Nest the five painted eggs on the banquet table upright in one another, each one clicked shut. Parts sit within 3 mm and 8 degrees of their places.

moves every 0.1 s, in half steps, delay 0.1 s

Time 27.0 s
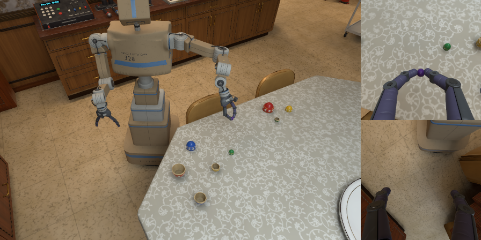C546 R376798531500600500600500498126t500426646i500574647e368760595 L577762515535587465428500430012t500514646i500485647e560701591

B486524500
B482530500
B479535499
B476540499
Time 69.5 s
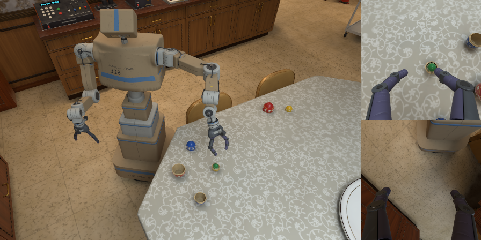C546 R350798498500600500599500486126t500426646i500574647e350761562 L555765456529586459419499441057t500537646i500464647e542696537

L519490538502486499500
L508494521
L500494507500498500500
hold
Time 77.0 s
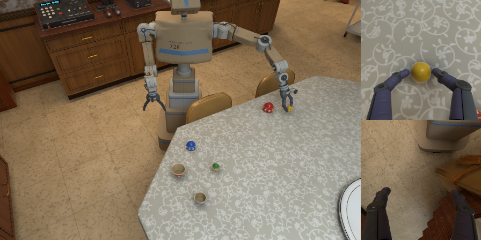C546 R451798570500600500600500499126t500426646i500574647e442760634 L687791568537586466433500426047t500532646i500468647e638707637

Lt500495500i500505500
Lt500495500i500505500
Lt500499500i500501500
Lt500493498i500512497
Lt500486495i500522492
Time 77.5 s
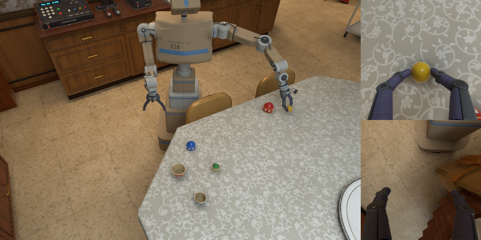C546 R451798570500600500600500499126t500426646i500574647e442760634 L687791568537586466432500426039t500527646i500472647e638707637

Lt500480493i500530488
hold
L497492502t500479493i500529489
L497488502i500529489
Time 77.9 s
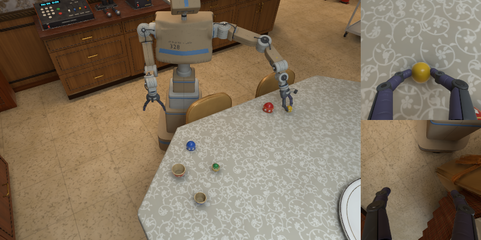C546 R451798570500600500600500499126t500426646i500574647e442760634 L687791568537586466433500426035t500526646i500475646e638707637

L495476506500496500500i500530488
L488460511500490500500t500479492i500531488
L479442518500482500500
L470426523500472500500
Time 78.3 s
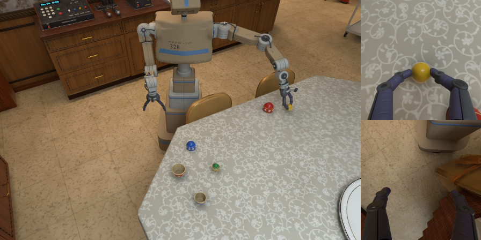C546 R451798570500600500600500499126t500426646i500574647e442760634 L686787569538586468435500424035t500526646i500474646e639705639

L468418527500468500500
L469416526501466502500
L472424523501470502500
L478442517502480499500
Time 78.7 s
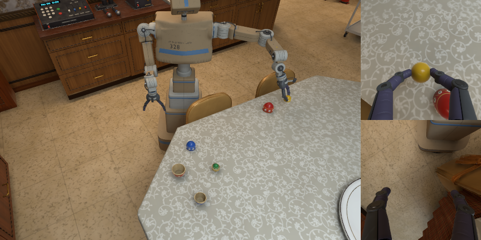C546 R451798570500600500600500499126t500426646i500574647e442760634 L680770574544586476454499411034t500526645i500474646e641699642

L486460511502488499500
hold
hold
L498496504
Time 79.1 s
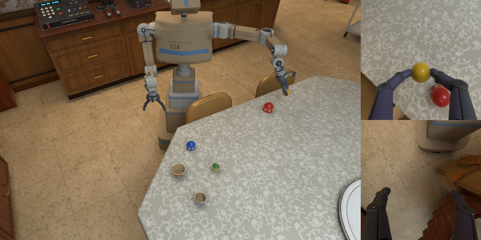C546 R451798570500600500600500499126t500426646i500574647e443760634 L677762576547586481463500407034t500526645i500474646e640696641

hold
L497496502 B501498501
B504492503
B509483505
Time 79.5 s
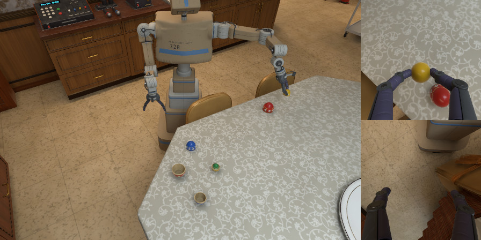C546 R451798570500600500600500499126t500426646i500574647e442760633 L677762576547587481463500407034t500526645i500474646e640696641

B514474508
B518466511
B522458513
B525453515
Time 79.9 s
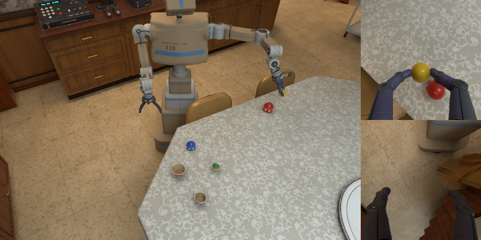C546 R443798563500600500600500501126t500426646i500574647e433760626 L668762575547587483465500406034t500526645i500474646e630696639

B528447517
B530444518
B531441519
B531441519
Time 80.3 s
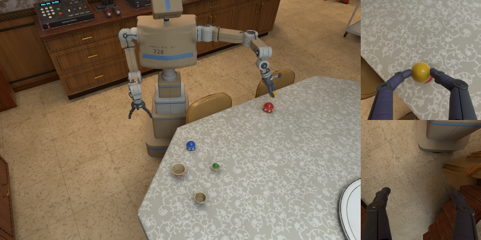C546 R426798548500600500600500506126t500426646i500574647e413760611 L651762571548587485470500405034t500526645i500474646e609696633

B532440519
B530444517
B529446517
B526451516
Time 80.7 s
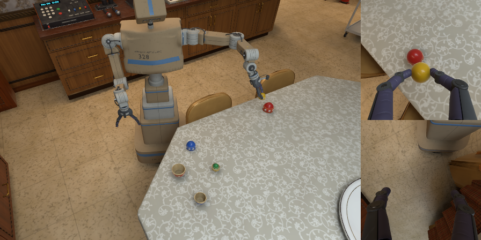C546 R408798530500600500599500512126t500426646i500574647e391760593 L631762566549587488475500403034t500526645i500474646e586696626

B523457514
B519464511
B515471509
B510479507
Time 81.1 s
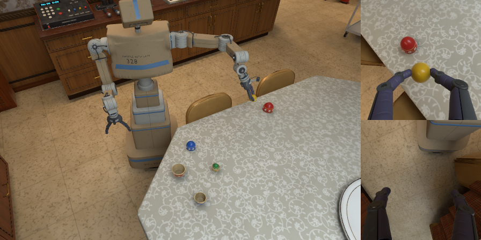C546 R395798516500600500599500516126t500426646i500574647e376760578 L616762562549586490479500402034t500526645i500474646e569696620

B506489504
B503496501
B504497500
B507493500
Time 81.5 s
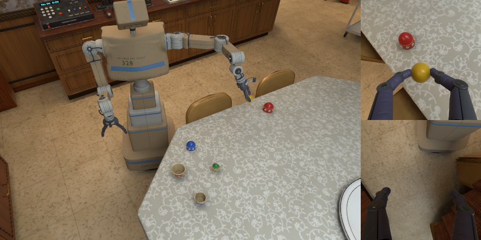C546 R391798512500600500598500517126t500426646i500574647e371761573 L612762560549586490481500402034t500526645i500474646e564696618

B512489501
B517485501
B522481501
B526477502
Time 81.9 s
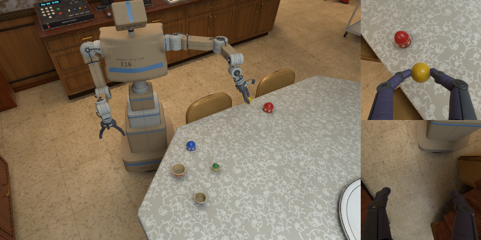C546 R388798506500600500598500518126t500426646i500574647e367760567 L608762555549586490481500402034t500526645i500474646e560696612

B529474502
B533470502
B536468502
B539466502
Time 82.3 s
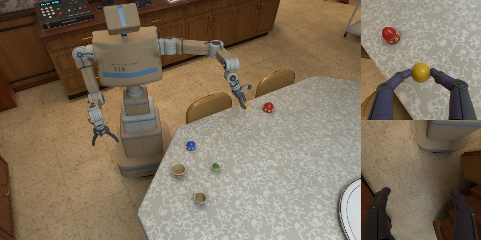C546 R380798491500600500598500518126t500426646i500574647e359760552 L600762541549587491481500402034t500526645i500474646e551696598

B541463502
B545460503
B546459503
B547458503
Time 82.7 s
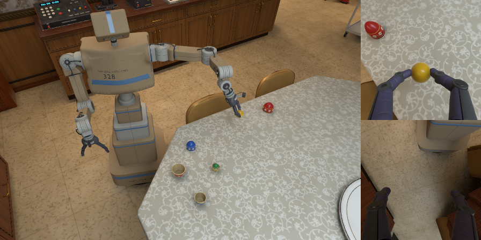C546 R368798471500600500598500519126t500426646i500574647e347760531 L588762522549587491482500402034t500526645i500474646e539696578

B548457503
B548458503
B550456503
B548458503
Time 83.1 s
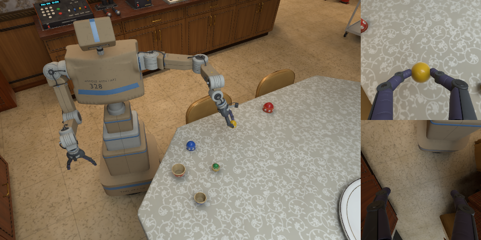C546 R355798446500600500598500520126t500426646i500574647e333760507 L574762500549587492483500401034t500526645i500474646e525696556

B547458503
B545460502
B544461502
B543462503
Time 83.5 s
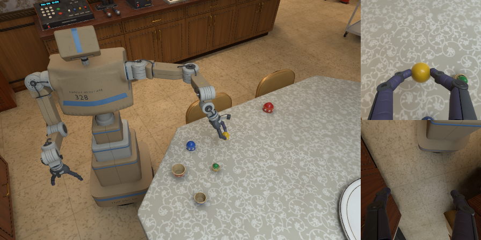C546 R342798422500600500598500521126t500426646i500574647e320761483 L561762477550586492484500401034t500526645i500474646e511696533

B540465503
B537467502
B533471502
B530473502
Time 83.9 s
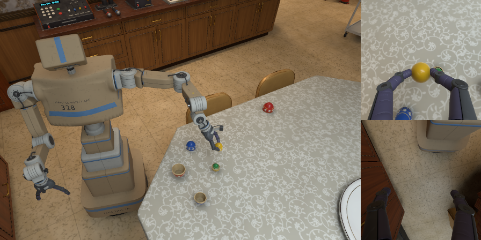C546 R331798401500600500598500521126t500426646i500574647e308760462 L550762458550587493485500401034t500526645i500474646e499696514

B526477502
B522480501
B517484501
B514488501
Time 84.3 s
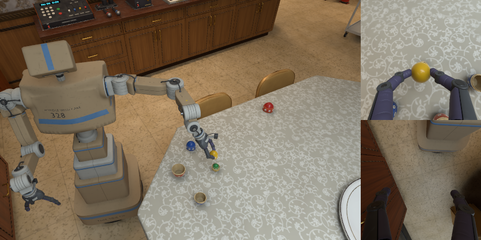C546 R324798387500600500598500522126t500426646i500574647e301761447 L542762445550587493485500401034t500526645i500474646e492696501

B509492501
B504496500
hold
hold
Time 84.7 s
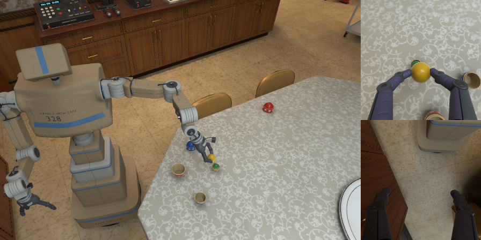C546 R321798382500600500598500522126t500426646i500574647e298761442 L539762441550587493485500401034t500526645i500474646e489696496

hold
hold
L489512496500498500500
L482530493500496500500
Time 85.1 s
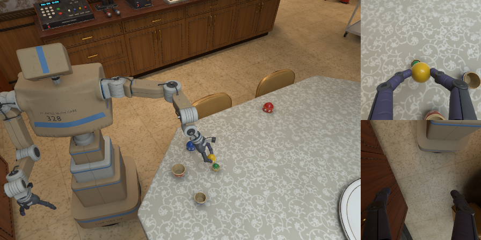C546 R321798382500600500598500522126t500426646i500574647e298760442 L540762441550587493485500401034t500526645i500474646e489696496

L482540493500494500500
L486540495500494500500
L494534499500496500500
L500528503
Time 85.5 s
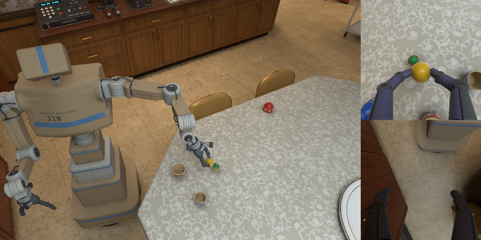C546 R321798382500600500598500522126t500426646i500574647e298760442 L537771439550587495489501401034t500526645i500474646e488699493

L501520504
L501512504
L500504503
hold
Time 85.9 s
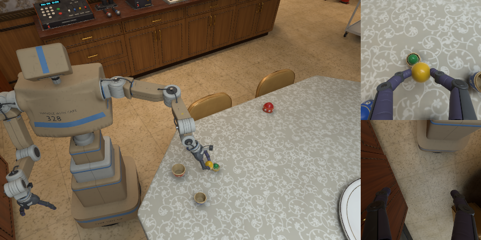C546 R321798382500600500598500522126t500426646i500574647e298760442 L537776440550587495490501401034t500526645i500474646e488701492

hold
L504496505
L514496509
L524496515
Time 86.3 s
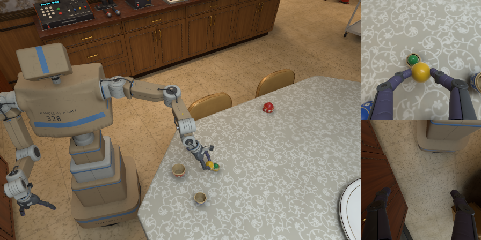C546 R321798382500600500598500522126t500426646i500574647e298760442 L539777440550587495490500401034t500526645i500474646e488701492

L528496517
L530500517
L530504517499500498500
L520514513
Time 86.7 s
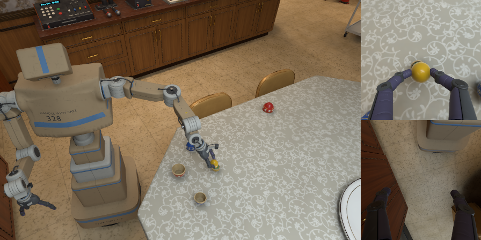C546 R321798382500600500598500522126t500426646i500574647e298760442 L545777443550587495490500401034t500526645i500474646e488701493

L510524507
L502524503
L498518501
L497514502
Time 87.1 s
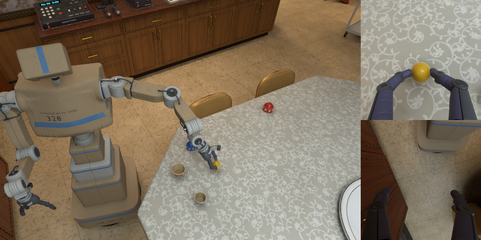C546 R321798382500600500598500522126t500426646i500574647e298760442 L548783444550586495490500401034t500526645i500474646e488703493

L497512502
L497512502
L497514502
L497518502
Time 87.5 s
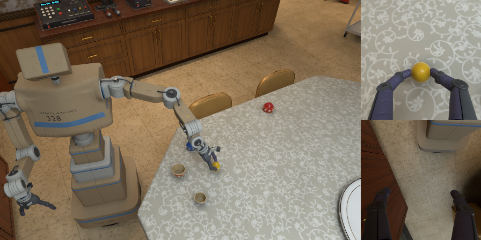C546 R321798382500600500598500522126t500426646i500574647e298760442 L548785444551586495490500401035t500526645i500474646e488704492

L497522502
hold
hold
hold
L498494504
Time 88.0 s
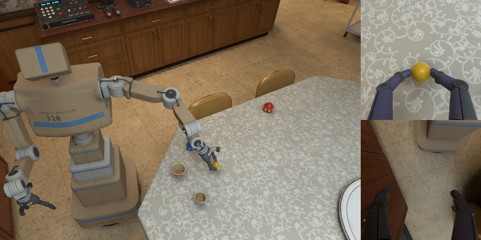C546 R321798382500600500598500522126t500426646i500574647e298760442 L548786444551586494490499400035t500525645i500474646e488705492

L496466501502504503500
L484440482501516502500
L465424464500528500500
L449432446499536498500
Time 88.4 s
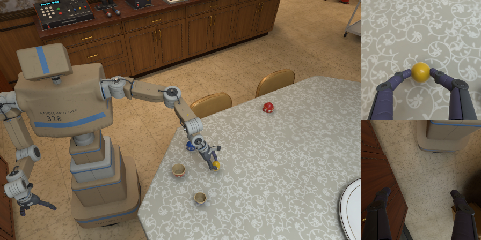C546 R322798382500600500598500522126t500426646i500574647e298760442 L547780442549587493485500401034t500525645i500474646e488702493

R497498502 L442454433500538500500
L442472429500536500500
L448482434500532500500
L454488442500528500500
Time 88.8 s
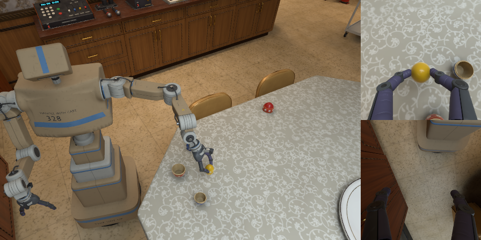C546 R321798382500600500598500522126t500426646i500574647e298760442 L536770428546586479459501409034t500525645i500474646e488699493

L459494448498524501500
L468504461498516501500
L480514473500508500500
L490518483500504500500
